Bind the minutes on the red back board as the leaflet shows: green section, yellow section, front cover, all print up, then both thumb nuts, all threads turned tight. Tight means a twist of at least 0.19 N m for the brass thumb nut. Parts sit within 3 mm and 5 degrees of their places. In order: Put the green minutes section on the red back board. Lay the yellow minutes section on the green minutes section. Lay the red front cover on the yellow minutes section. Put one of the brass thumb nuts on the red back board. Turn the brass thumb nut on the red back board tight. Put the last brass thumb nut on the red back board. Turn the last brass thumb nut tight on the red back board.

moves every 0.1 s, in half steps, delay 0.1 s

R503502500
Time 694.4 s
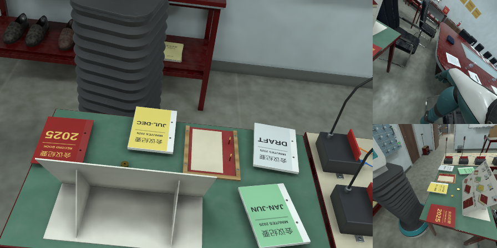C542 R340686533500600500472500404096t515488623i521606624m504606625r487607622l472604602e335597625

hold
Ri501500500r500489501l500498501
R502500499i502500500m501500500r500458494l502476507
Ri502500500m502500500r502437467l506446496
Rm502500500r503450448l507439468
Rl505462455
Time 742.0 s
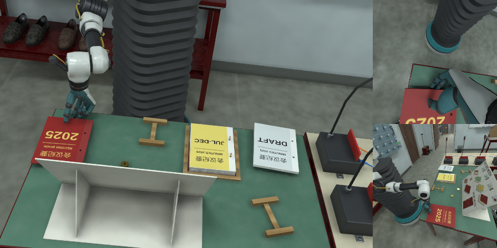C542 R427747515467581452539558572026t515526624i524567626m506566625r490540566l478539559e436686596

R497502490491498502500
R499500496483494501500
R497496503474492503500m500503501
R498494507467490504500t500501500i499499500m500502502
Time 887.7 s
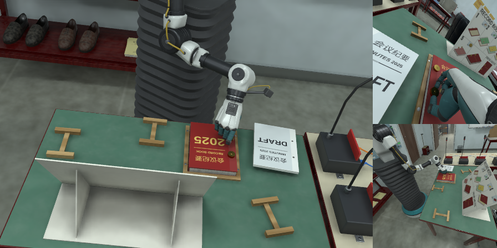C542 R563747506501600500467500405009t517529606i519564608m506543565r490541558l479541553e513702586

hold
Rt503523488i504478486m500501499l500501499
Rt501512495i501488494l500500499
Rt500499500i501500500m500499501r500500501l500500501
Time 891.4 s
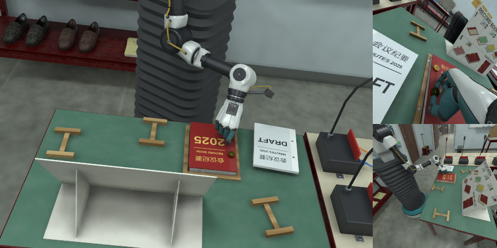C542 R563748506501600500467500406010t517529607i518564608m506544564r490541557l479541552e513702586

hold
Rt502517492i503483491
Rt501505498i501494498
Rt500499500i500501500
Rt500496501i500503500
Rt499495500i499505500
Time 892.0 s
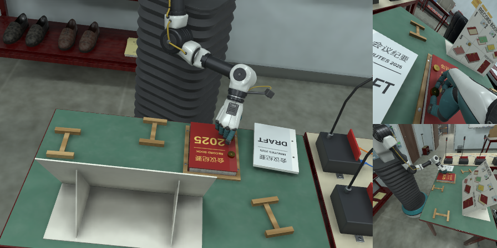C542 R563748506501600500467500406011t517528607i518564608m507544563r490542557l478541551e513702586

hold
hold
Rt500498500i500503501
hold
hold
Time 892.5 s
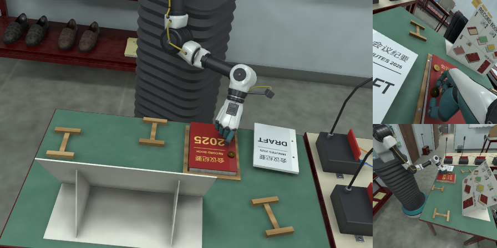C542 R563748505500600500467500405018t516524607i518568607m507544563r490542557l478541551e513702586

Rt500501500
hold
Ri499502501
hold
R501502502500488500500
R501504502500470500500
R498504501500450500500
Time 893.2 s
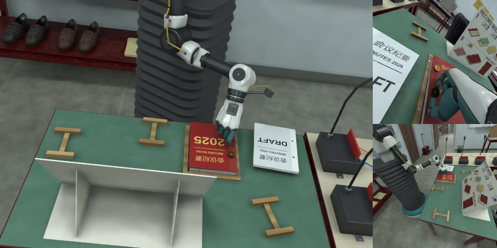C542 R563748505500600500476500403017t517524607i517569607m507544563r490542557l478541551e511702586

R500504500500432500500t501501500m500499503r500499502l500499502
R501504502500430500500t501505500i500496501m500499511r500499509l501498508
R503502500500440500500
R504502502502460499500i500495500r500500506
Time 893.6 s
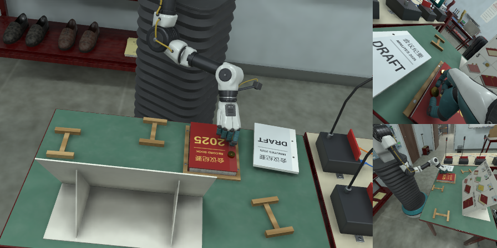C542 R563748505500600500521500402012t517528607i517567608m507543572r490540564l479539558e499701584

Rt500497500i501495500l500500502
R501504502i500497500
R500504503500500500500t500500499
R500504503t500504498i501497498m500500498r500500498l500500498
Rt500506498i501495498m500500497r500500497l501500497
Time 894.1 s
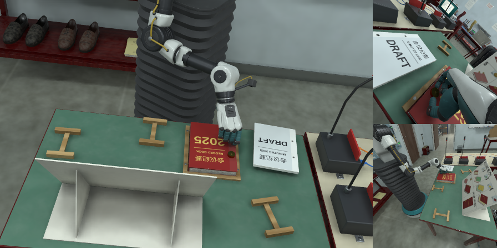C542 R563748505501600500529500404012t517526606i518564608m507543574r490540566l479539560e496700583

Rm500500497
R500502503500508500500t500508498i501491497m500500497r500500497l501500497
R500502503500538500500t502516494i503484492m500500497r500500497
R500502503501568502500t503522489i505478487m500500497l500500498
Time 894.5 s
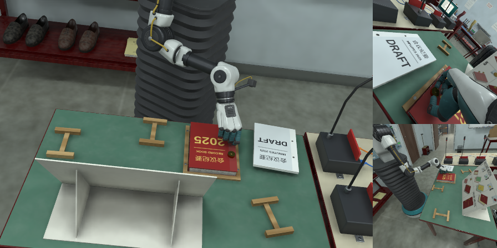C542 R563748505501600500524500403010t517529606i518564607m507543570r490540562l479539556e499701584

R501504504501586502500t503523488m500500497r500500497l500500498
R501502504498580501500t503524487i505477486m500500497l500501498
R501502504498552501500m500500497r500501497l500501498
Rm500500497l500501498
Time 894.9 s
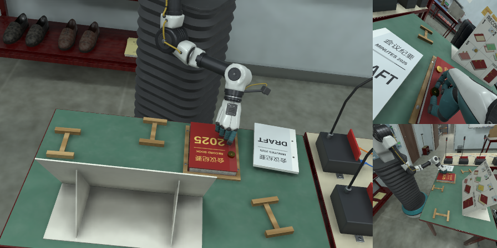C542 R563748506501600500471500404009t517529606i518564608m507544566r490540559l479540553e513702586

hold
Rm500501498r500501499l500501499
Rt504523488i505478486
R501504502t502511495i502488494m500501500
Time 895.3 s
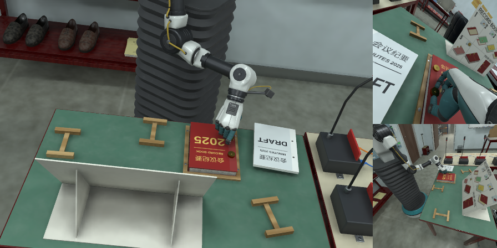C542 R563747506501600500468500405010t516529607i518564608m507544563r490542557l478541552e513702586

Rt500499500i500499500m500499501r500499500l500499500
Rt500497500i500502500
Rt500495500i500504500
Rt499496501i499505500
Rt499497500
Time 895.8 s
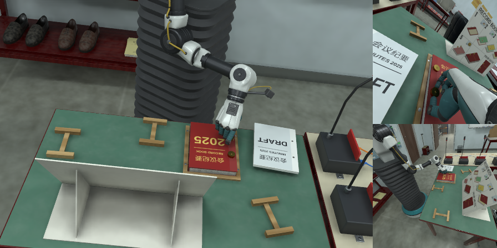C542 R563748506500600500467500405014t517526606i518566607m507543564r490541557l478540552e513702586

hold
Ri500502501
hold
Rt500499500
Ri500503502
hold
Ri499503502
R500502500500496500500t500501500
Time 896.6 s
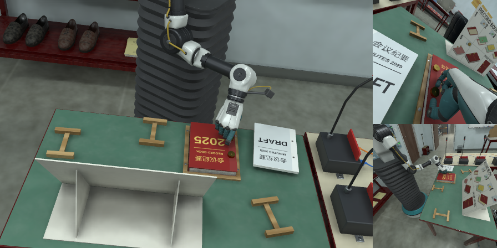C542 R563748506500600500467500405017t516523606i518568607m507543564r490541557l478540552e513702586

R500504500500480500500
R500504500500460500500
R500504500500440500500
R502504499500428500500t501505500i500496501m500500511r500500509l501499508
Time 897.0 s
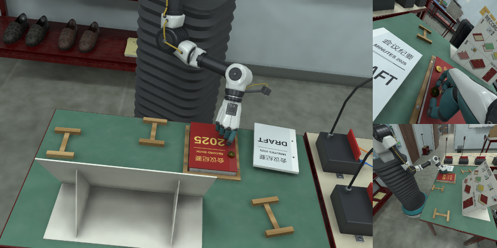C542 R563748505500600500491500400017t516524606i517569608m507543564r490541557l478540552e507702586

R503504500500432500500t502505500i501495500
R503504500502448499500i501495500r500500507
R503504503502470499500t501497500i501495500
R501502502500488500500t500498500i500499500
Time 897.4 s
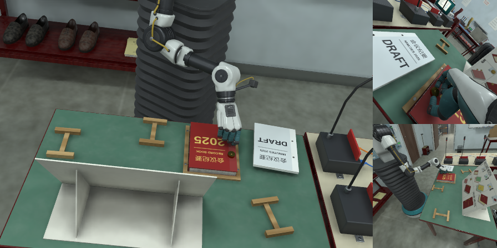C542 R563748505501600500528500404012t518527606i518565608m507543575r490540566l479539559e497700583

Rt499501499i500498499m500500498r500500499l500500499
Rt500505498i501496498m500500497r500500497l500500497
Rt500505498i501495498m500500497l501500497
Rt501505499i501494498m500500497r500500497
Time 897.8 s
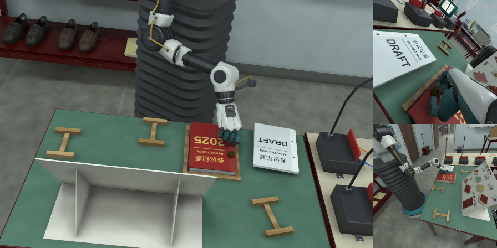C542 R563748505500600500529500404010t517528606i518564607m507543572r490540563l479539557e496700583

R503502503i501493498m500500497r500500497l501501498
R503502503500522500500t501511496i502487495m500500497l500500498
R501502504500556500500t502519491i504481490m500500497r500500497l500500498
R501502504501580502500t503523488i505478486m500500497r500500497l500500498
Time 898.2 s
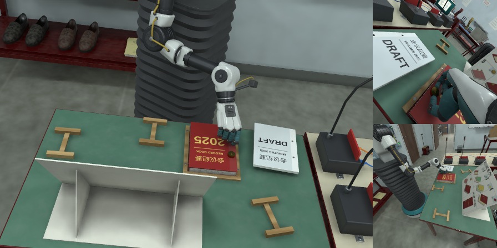C542 R563748505501600500512500401010t516529606i518563607m507544568r490540560l479540555e501701585

R501504504501588502500t504524487i505477486m500500497l500501498
R501504504500568500500m500500497r500501498l500501498
R501502502498534501500
Rm500501498r499501498l500501499
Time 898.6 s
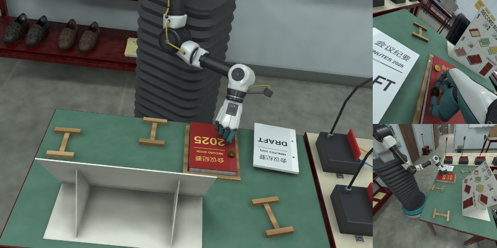C542 R563748505501600500468500405009t515529607i518563608m507544565r491541558l479541552e513702586

R500504503
hold
Rt505518491i503483490r500501500
Rt502505498i501494498r501500500
Rt500499500i500501500
R501504502t499496501i499503500
Rt499495500i499505500r499500500
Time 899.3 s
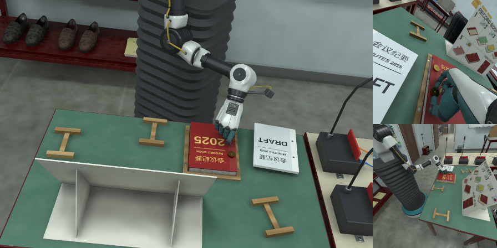C542 R563748506500600500468500405011t515529607i519564608m507545563r491541557l478541552e513702586

hold
Rt499497500
Rt499497500i499503501
hold
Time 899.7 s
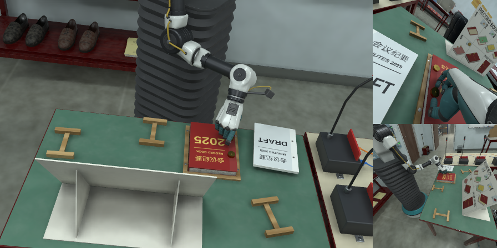C542 R563748506500600500467500406016t514525606i518567607m507545563r490541557l478541552e514702586

hold
Rt500499501
Ri500503502
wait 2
R500504500500488500500t501500500
R500504500500470500500
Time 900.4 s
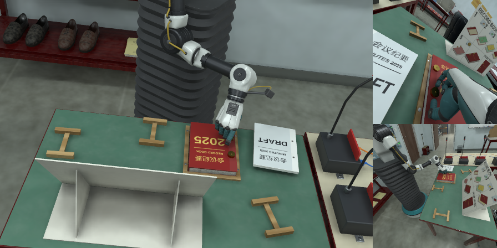C542 R563748506500600500468500405019t513523607i518568608m507545563r490541557l478541552e513702586

R500504500500450500500
R500504500500432500500t502501500i499501501m500499503r500499502l500499502
R501504502500428500500t503505500i500496501m499499511r500499509l501498508
R503504500500438500500i500495500
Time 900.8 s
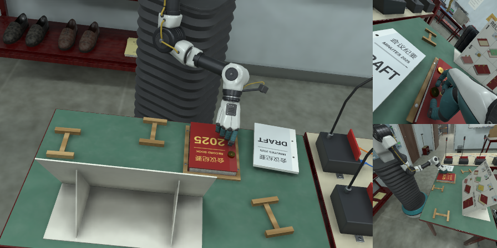C542 R563748505500600500505500400018t515523607i517569608m507544565r490540558l478541553e501701585

R504504502502460499500t502504500i501495500m500500507
R501504502502480499500t501503500i501495500
R501504502500494500500i500500501
Rt500499499i500499499
